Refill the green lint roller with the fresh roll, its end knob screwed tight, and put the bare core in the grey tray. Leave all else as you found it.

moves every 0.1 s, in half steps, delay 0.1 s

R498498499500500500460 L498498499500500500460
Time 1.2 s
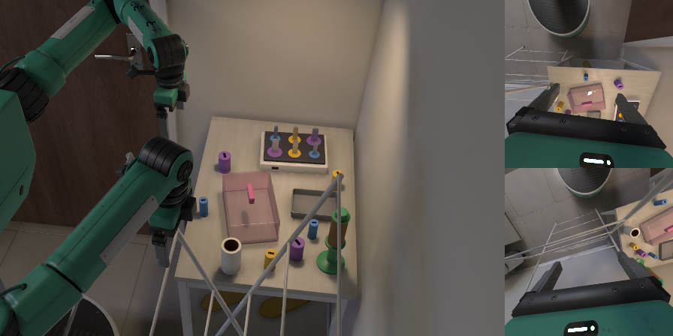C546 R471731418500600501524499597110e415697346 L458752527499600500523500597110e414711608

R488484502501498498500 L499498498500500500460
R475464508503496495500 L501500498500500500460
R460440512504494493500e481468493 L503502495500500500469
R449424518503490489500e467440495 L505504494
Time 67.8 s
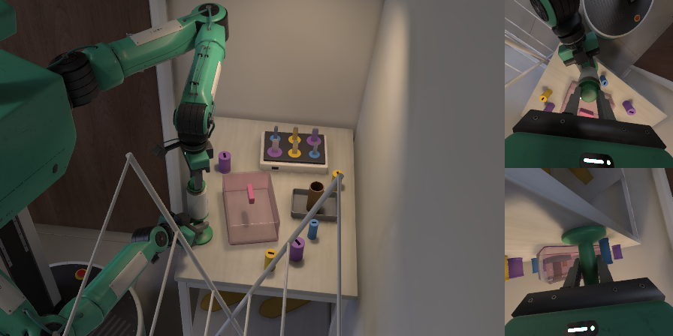C546 R478825505555548568423500563029e404780388 L473782503500600500485500599030e478720596

L497500499500606500500
L497500499500606500500e501498497
L497500499499608498500
L497500499499606498500
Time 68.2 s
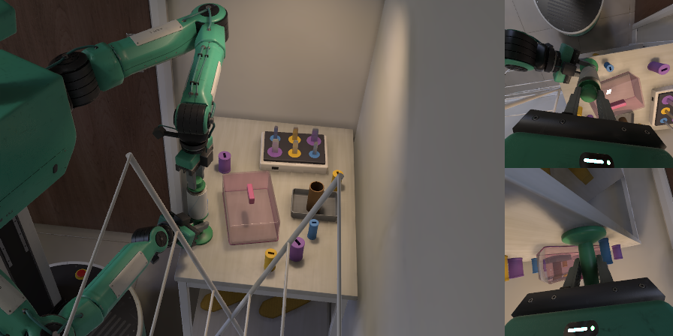C546 R478825505555548568423500563029e404780388 L473782503500600500561500580030e478720596

L497500499502606499500
L497500499502604499500e502498496
L497500499500606500500
L497500499502606499500
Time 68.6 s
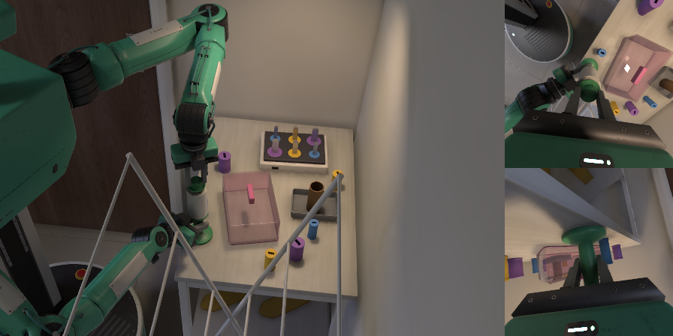C546 R478825505555548568423500563029e404780388 L473782503500600500599500512030e478720596

L497500499501604497500e501500494
L497500499499604498500
L497500499499606498500
L497500499501606497500e502500499
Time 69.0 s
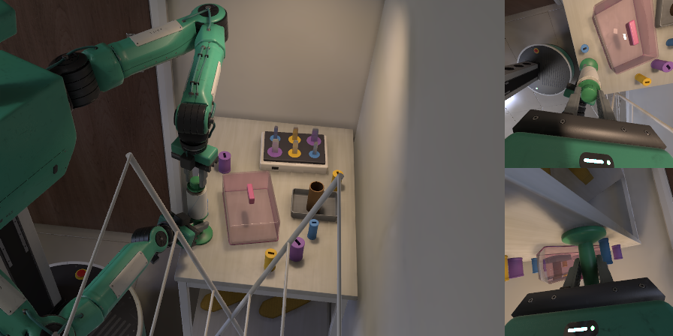C546 R478825505556548568423500563029e404780387 L473782503499600499578500437030e478721596

L497500499501606497500
L497500499502606499500
L497500499500604500500
L497500499500606500500e501496497
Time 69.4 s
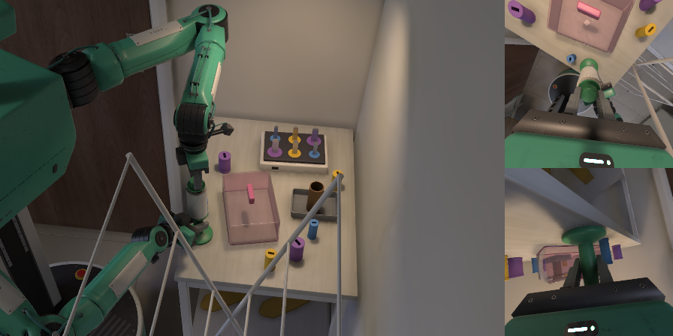C546 R478825505556548568423500563029e404780388 L473782503499600500509500400030e478721596

L497500499499606498500
L496500498499606498500
L497500499500606500500
L497500499500606500500e501498497
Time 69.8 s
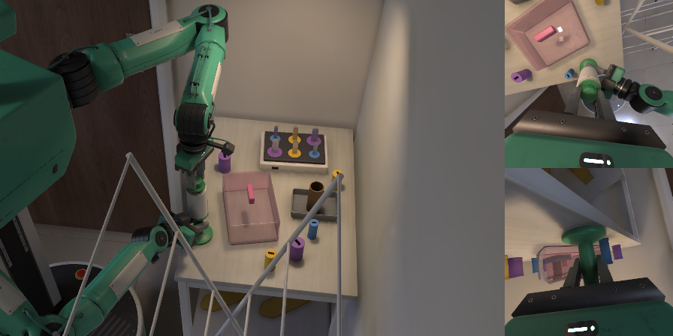C546 R478825505556548568423500563029e404780387 L473782503500600500435500424030e478721596

L497500499500600500500
L496500501500584500500
L496500501500556500510
L497500499500508500500
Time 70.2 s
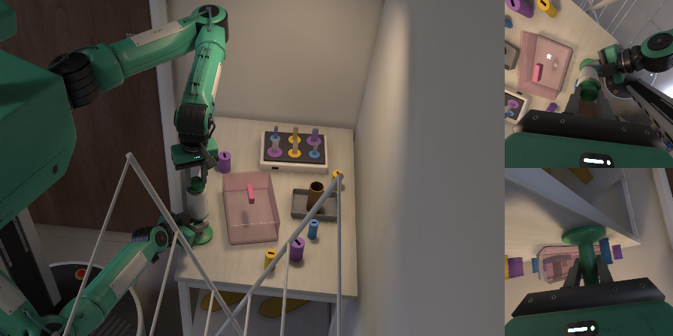C546 R478825505556548568423500563029e404780387 L473782503500600500403500476033e478721596

L497500499500462500500
L497496499500424500500e501494497
L497496499500402500500
L496498498500394500500
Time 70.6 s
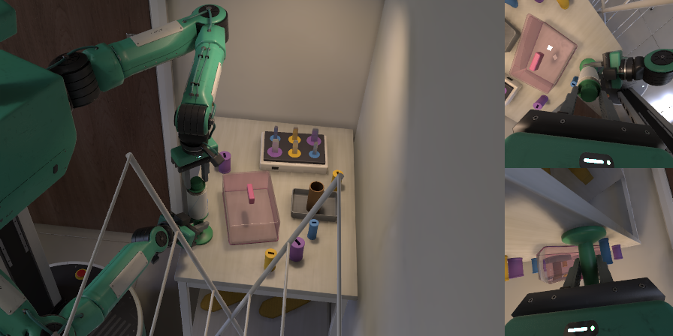C546 R478825505555548568423500563029e404780387 L473782503499600500426500432040e478720596

L497500499500392500500
L497498499500390500500e501496497
L497496499500390500500
L497496499500392500500
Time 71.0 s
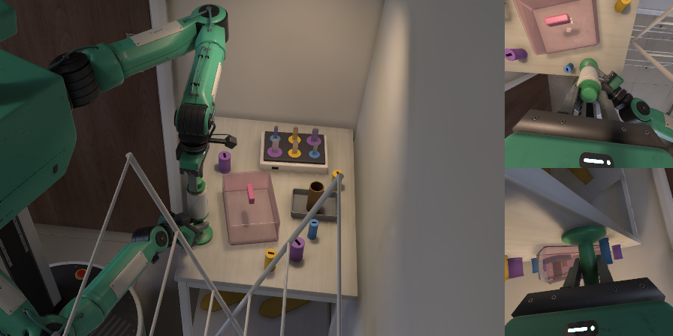C546 R478825505555548568423500563029e404780387 L473782503499600500500500400040e478720596

L497498499500392500500
L497500499500390500500e501498502
L497498499500390500500
L497498499500390500500
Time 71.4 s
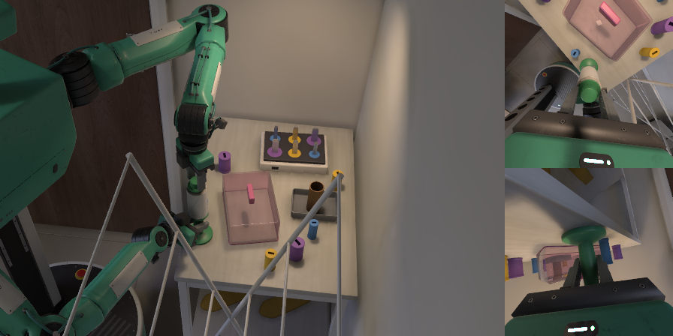C546 R478825505555548568423500563029e404780388 L473782503500600500573500432040e478721596

L497498499500390500500e501498494
L497498499500392500500
L496498498500392500500
L497498499500390500500e502498499
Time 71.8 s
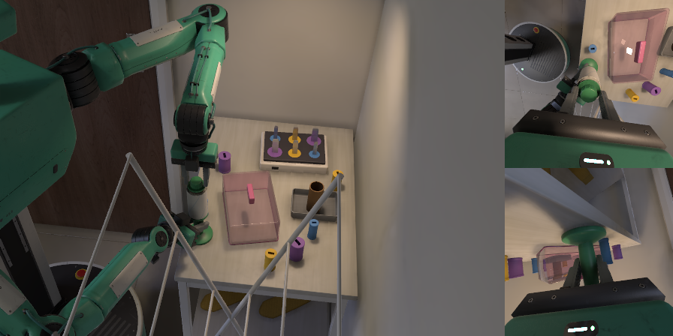C546 R478825505556548568423500563029e404780387 L473783503500600500600500509040e478721596

L497498499500392500500
L497498499498390501500
L497498499498390501500e499496498
L497498499500390500500
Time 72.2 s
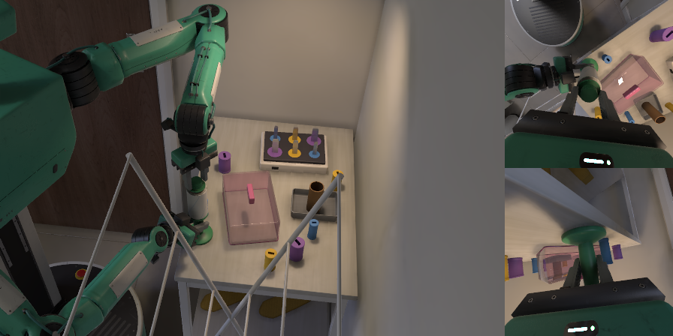C546 R478825505555548568423500563029e404780387 L473783503500600500561500579040e478720596

L496496498500390500500
L496498501500390500500
L496498501500390500500
L497498499500392500500e502496496
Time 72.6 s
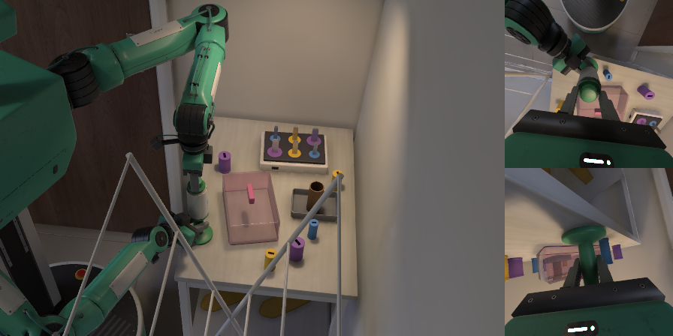C546 R478825505555548568423500563029e404780387 L473782503500600500483500598040e478721596

L497498499498394501460
L497498499499412498500
L497498499500438500500
L497498499500468500500
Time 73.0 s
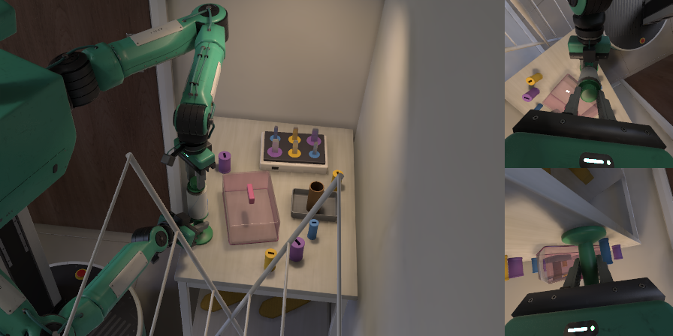C546 R478825505556548568423500563029e404780388 L473782503500600500427500568031e478720596

hold
hold
L497498499500500500500
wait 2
L496500498
hold
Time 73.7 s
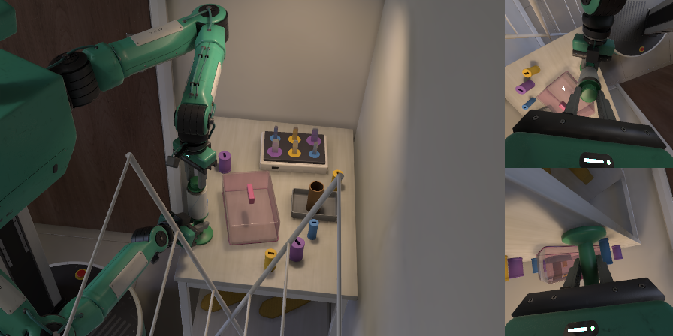C546 R478825505556548568423500563029e404780388 L473782503500600500423500564031e478720596

hold
hold
L497500499500522500500
L497500499500550500500e501496497
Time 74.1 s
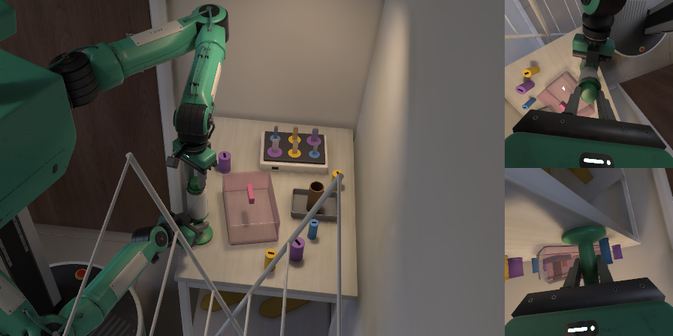C546 R478825505556548568423500563029e404780388 L473782503500600500428500569031e479720596

L497500499500578500500
L497500499500600500500
L497500499500608500500
L497500499500608500500e501498497
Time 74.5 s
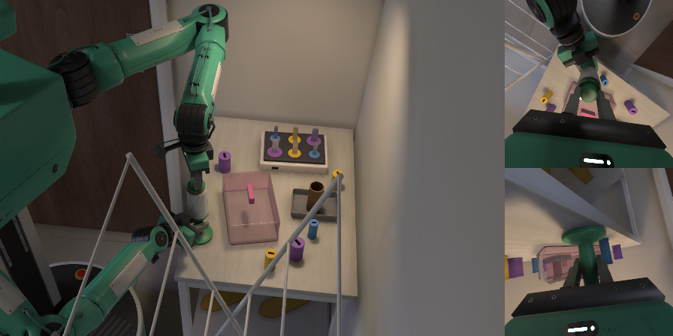C546 R478825505556548568423500563029e404780388 L473782503500600500488500599031e478721596

L497500499499610498500
L497500499499610498500
L497500499502610499500
L497500499502610499500e502498496
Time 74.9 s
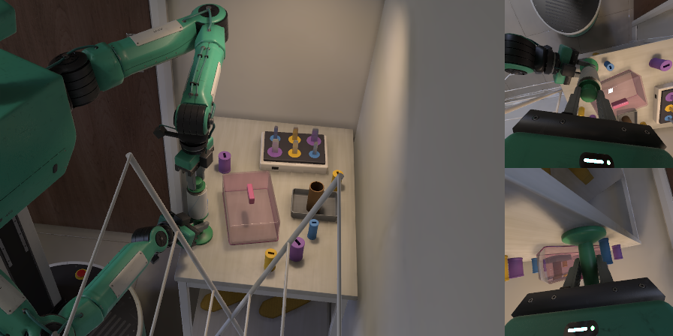C546 R478825505556548568423500563029e404780388 L473783503500600500566500575031e478721596

L497500499500608500500
L497500499500610500500
L497500499501610497500e501500494
L497500499501610497500
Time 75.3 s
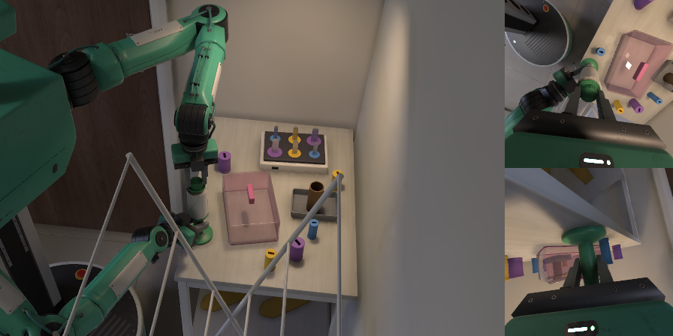C546 R478825505555548568423500563029e404780387 L473783503500600500600500503031e478720596

L497500499502608499500
L497500499500610500500e502502499
L497500499499610498500
L497500499499610498500
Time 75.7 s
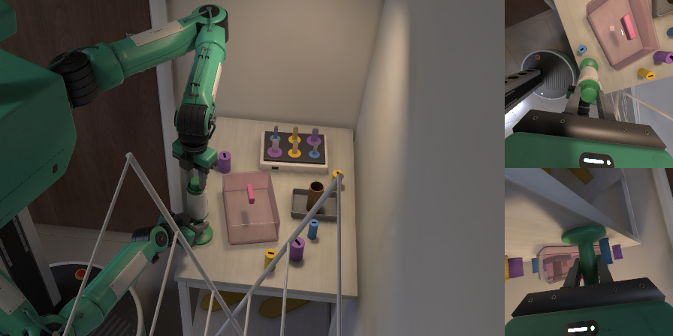C546 R478825505556548568423500563029e404780388 L473783503499600500570500428031e478721596

L497500499501610497500e501498494
L499500498501610497500
L497500499500610500500
L497500499500608500500
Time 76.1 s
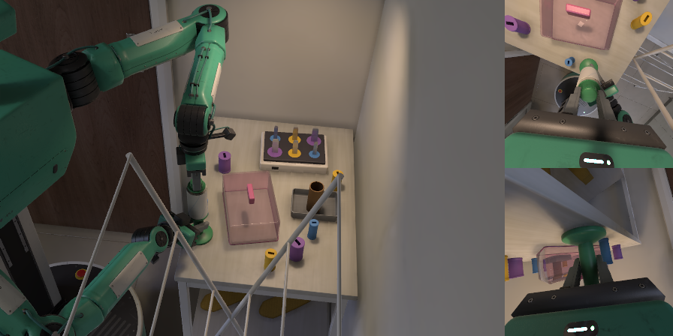C546 R478825505555548568423500563029e404780388 L473783503500600500493500400031e478721596

L497500499500608500500e501498502
L497500499500610500500
L497500499500610500500
L497500499500606500500e501500494
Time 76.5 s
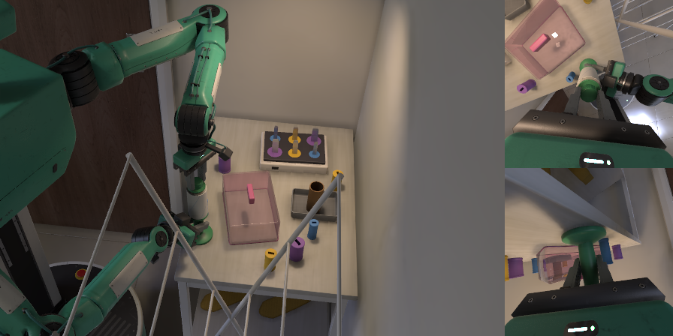C546 R478825505556548568423500563029e404780388 L473783503499600500422500437031e479721596

L497500499499586498500
L497500499499558498510
L497500499500510500500
L497500499500464500500
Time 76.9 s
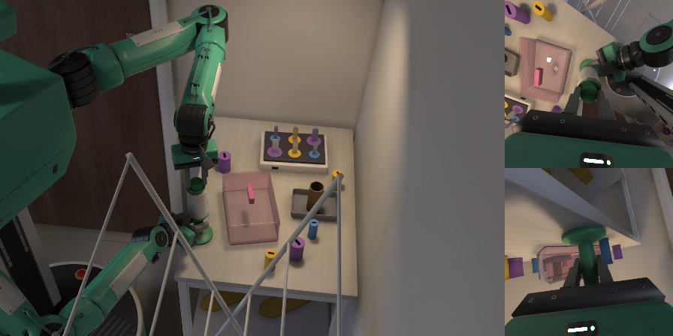C546 R478825505555548568423500563029e404780387 L473783503499600500404500473041e478721596

L497498499500426500500
L497498499500402500500e501496494
L496498498500392500500
L496496498500390500500
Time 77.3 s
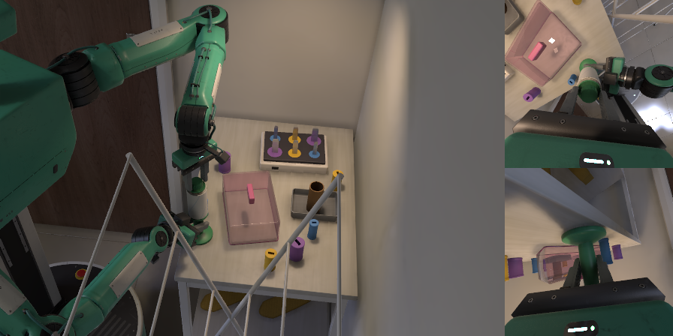C546 R478825505556548568423500563029e404780387 L473783503499600500441500419041e478721596

L497498499500390500500e501498502
L497498499500392500500
L497498499500390500500
L497498499500390500500
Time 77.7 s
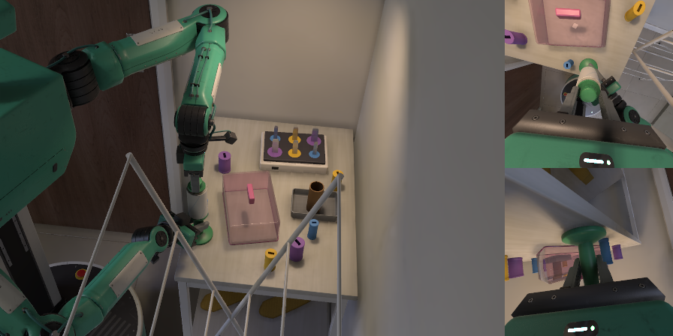C546 R478825505556548568423500563029e404780388 L473783503500600500520500402041e478721596

L497498499500392500500e500496500
L497498499500392500500
L497496499500390500500
L497498499500388500500e501498502
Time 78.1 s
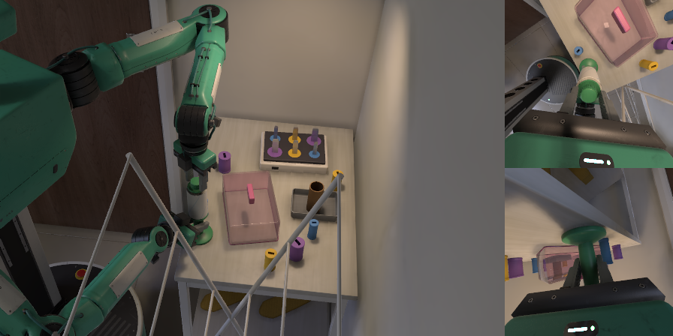C546 R478825505556548568423500563029e404780388 L473783503500600500586500449041e478721596

L497500499500390500500
L497498499500392500500
L497498499500392500500e501500502
L497498499498390501500
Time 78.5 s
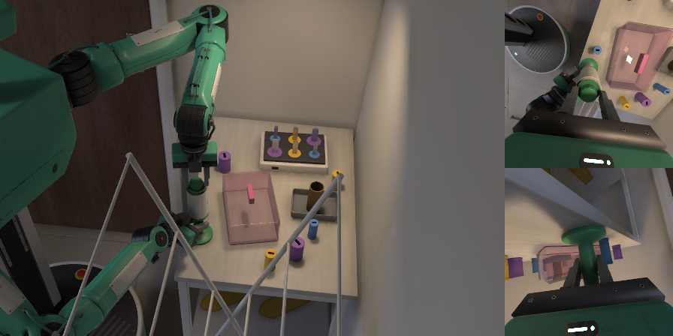C546 R478825505556548568423500563029e404780388 L474783503500600500596500529041e478721596

L496498498498390501500
L496498501500392500500e501496494
L497498499500392500500
L497496499500390500500
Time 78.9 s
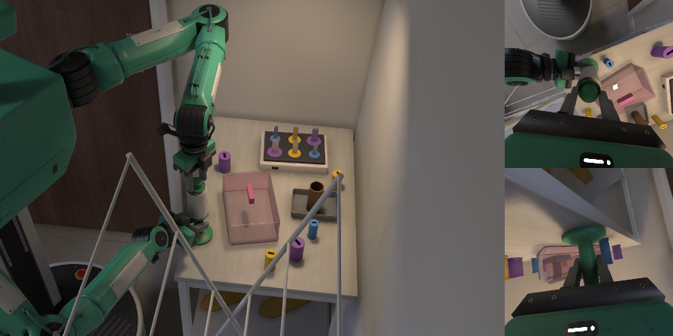C546 R478825505556548568423500563029e404780387 L473783503500600500544500590041e478720596

L497498499500390500500
L497498499500394500460e502496499
L497498499498414501500
L497498499500442500500
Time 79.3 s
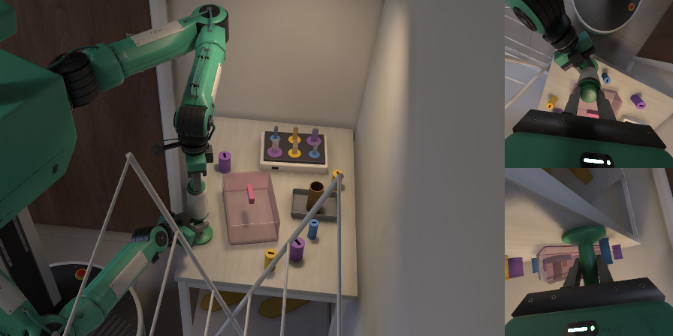C546 R478825505555548568423500563029e404780388 L473783503500600500470500595031e478720596

L497498499500490500500
L496498498499536498500
L497498499499574498500
L497498499500600500500e499496503
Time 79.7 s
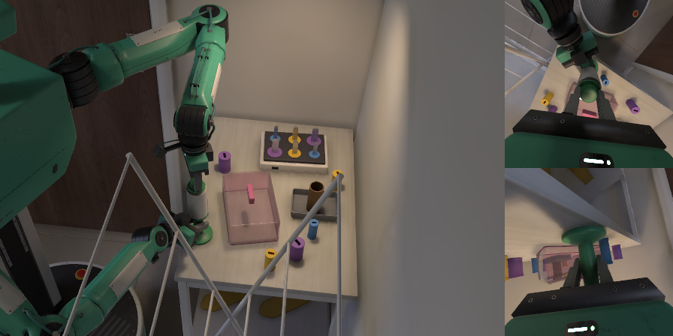C546 R478825505556548568423500563029e404780388 L473783503500600500489500599031e478721596

L499498498500608500500
L496498498499610498500
L496498498499610498500
L497498499500608500500e501500497
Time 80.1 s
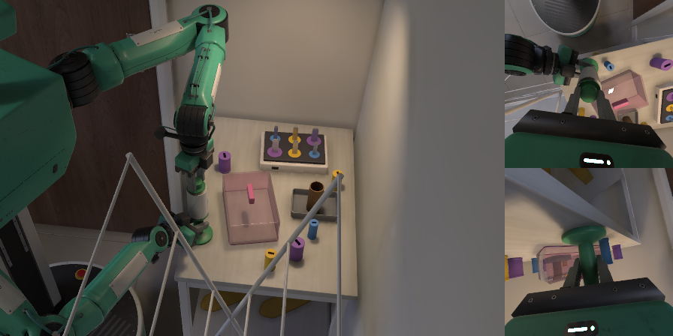C546 R478825505556548568423500563029e404780388 L473784503500600500565500576031e478721596

L497498499502610499500
L497498499502610499500
L497498499500610500500e500498500
L497498499500610500500
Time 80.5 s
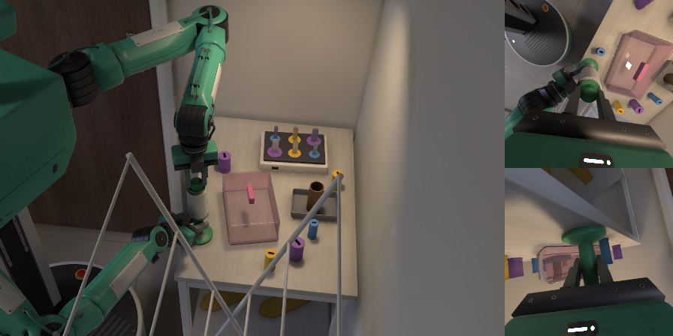C546 R478825505555548568423500563029e404780388 L473784503499600500600501503031e478721596

L497498499501610497500
L497498499501610497500e501500502
L497498499501610497500
L497498499501608497500
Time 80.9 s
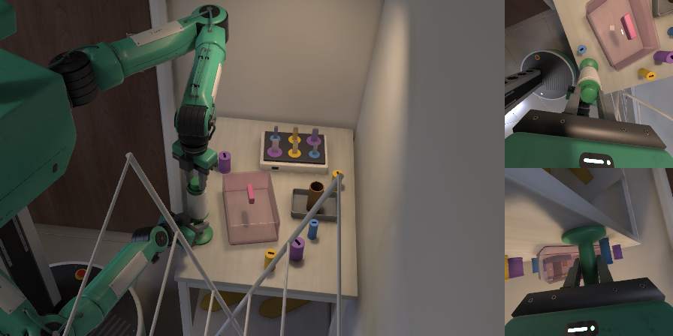C546 R478825505556548568423500563029e404780388 L473784503500600500570500428031e478721596

L497498499500610500500e500498500
L497498499500610500500
L497498499499610498500
L497498499499610498500
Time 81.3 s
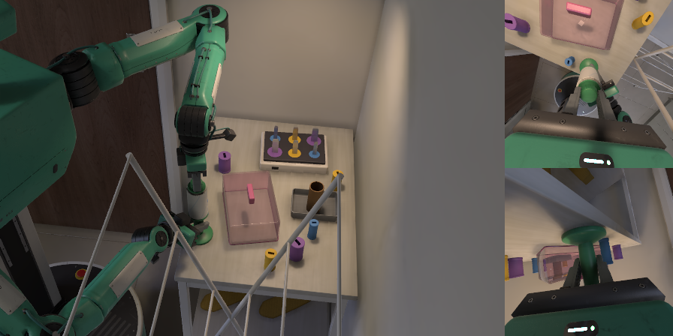C546 R478825505556548568423500563029e404780388 L473784503499600500494500400031e478721596

L497498499499610498500e499496496
L496498498500610500500
L496498498502610499500
L497498499499604498500
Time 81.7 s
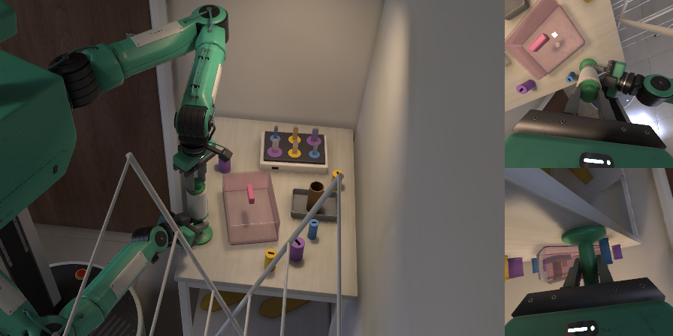C546 R478825505556548568423500563029e404781387 L473784503500600501422500437031e479721595

L497498499499586498500
L497498499500562500500e501496502
L499498498500534500500
hold
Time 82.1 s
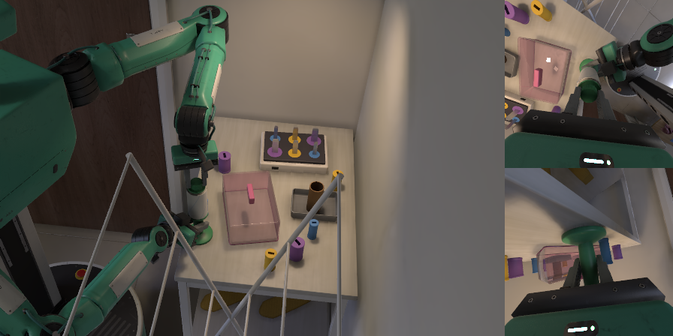C546 R478825505556548568423500563029e404780388 L473784503500600500402500481031e479721596

hold
L497498499500478500510
L497498499500450500500
L497498499500424500500
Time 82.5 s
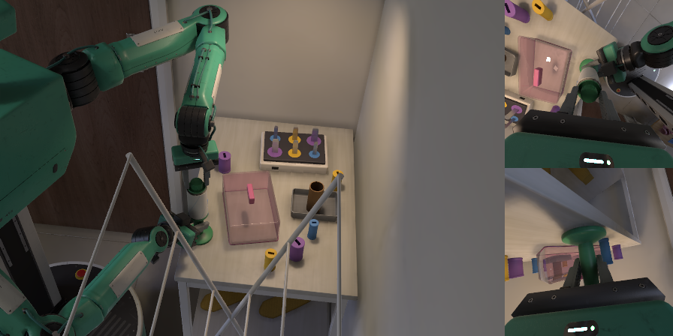C546 R478825505556548568423500563029e404780388 L473784503499600500407499464041e479721596

L496498501500402500500e500500500
L497498499500394500500
L496496498500390500500
L496498498500390500500e502498499
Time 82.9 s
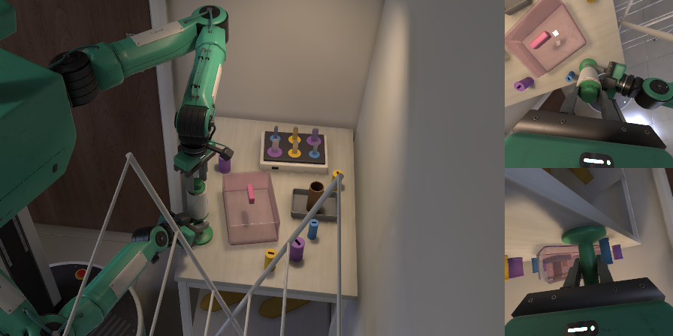C546 R478825505556548568423500563029e404780388 L473784503499600500459500409041e479722596

L497498499500392500500
L497498499500392500500
L497498499500392500500e501496497
L497498499500390500500
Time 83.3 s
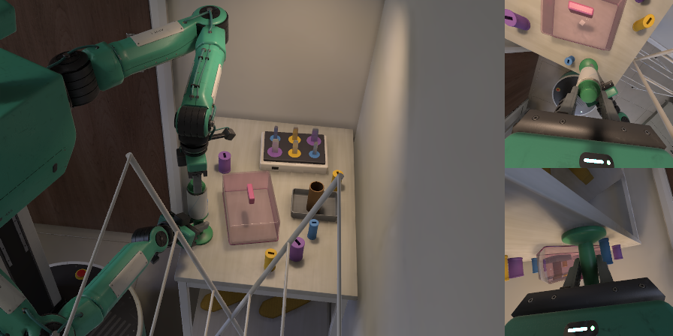C546 R478825505555548568423500563029e404780388 L473784503500600500539500408041e478721596

L497496499500390500500
L497496499500392500500
L497498499500392500500e502498499
L497500499500390500500
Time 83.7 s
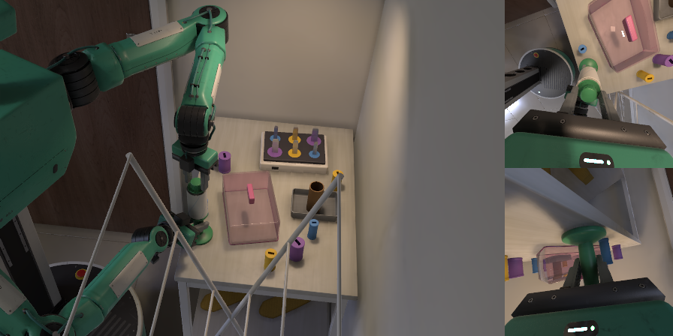C546 R478825505555548568423500563029e404780388 L473784503500600500594500466041e478721596

L497498499500392500500
L496498501498392501500e499498498
L497498499498390501500
L497498499500392500500
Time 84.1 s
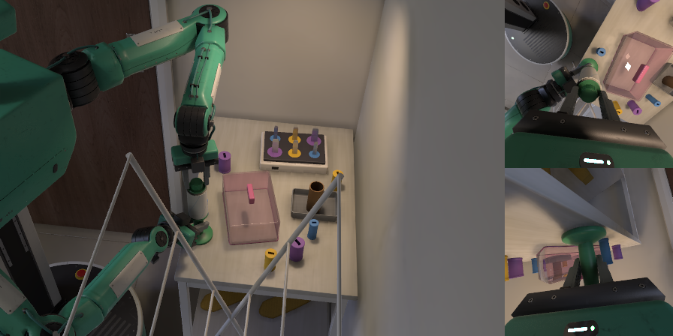C546 R478825505556548568423500563029e404780388 L473784503500600500589500546041e478721596

L496498498500390500500e503498493
L496498498500392500500
L497496499498392501500
L496498501498392501500e499498503
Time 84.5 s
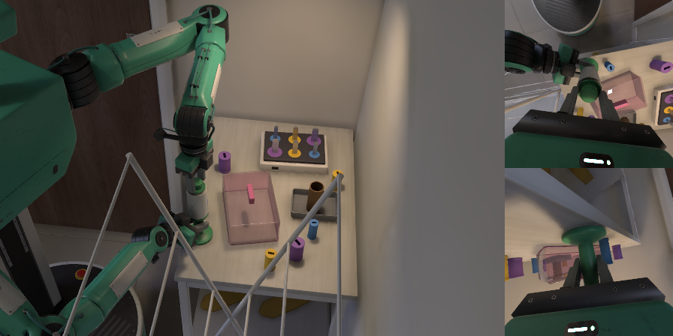C546 R478825505555548568423500563029e404781387 L473784503500600500526500596041e478721596

L497498499500392500500
L497498499500392500500
L497498499500394500460
L497498499500414500500e501500502
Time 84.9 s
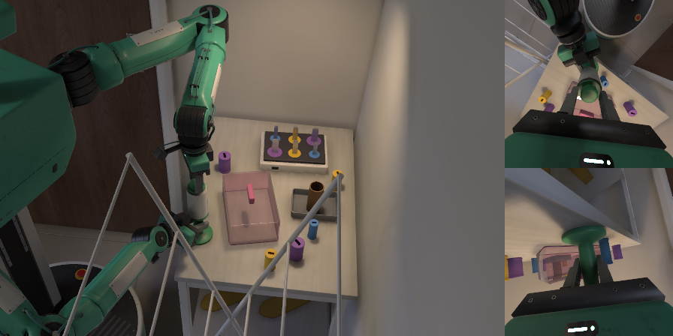C546 R478825505555548568423500563029e404780388 L473784503500600500448500586031e479721596

L497498499500436500500
L497498499500466500500
L497498499500490500500
hold
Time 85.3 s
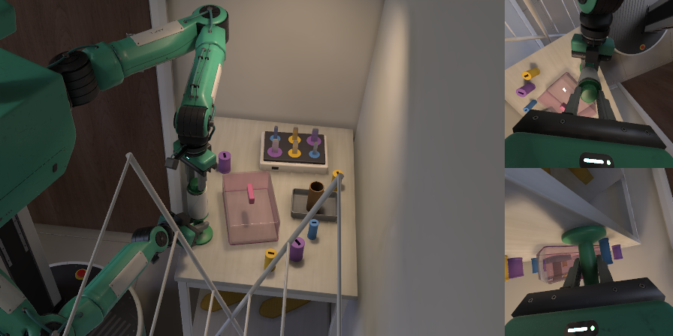C546 R478825505555548568423500563029e404780388 L473784503500600500426500567030e479721595

hold
L497498499500522500500
L497498499500550500500
L497500499500578500500e499496503
L497500499500598500500
